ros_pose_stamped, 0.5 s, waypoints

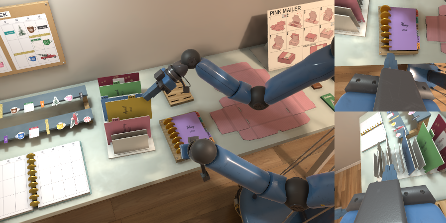R 716 -333 171, 76 22 -61, 11 -97 -21, 1. L 579 -113 108, 3 -57 -82, -100 -5 0, 0. Base. Camera 759 470 1035, -10 -64 -77, -99 12 3
right_pose: {position: {x: 0.7164, y: -0.3331, z: 0.1709}, orientation: {x: -0.897, y: -0.006, z: -0.425, w: 0.120}}
right_gripper: {position: 0.0006}
left_pose: {position: {x: 0.5787, y: -0.1128, z: 0.1080}, orientation: {x: 0.692, y: -0.658, z: 0.215, w: 0.205}}
left_gripper: {position: 0.0000}
base: {forward: 0.0000, left: 0.0000, turn_left: 0.000}

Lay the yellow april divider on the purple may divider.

right_pose: {position: {x: 0.6690, y: -0.3531, z: 0.2792}, orientation: {x: -0.884, y: 0.041, z: -0.448, w: 0.125}}
right_gripper: {position: 0.0000}
left_gripper: {position: 0.0001}
base: {forward: -0.0001, left: -0.0001, turn_left: 0.000}
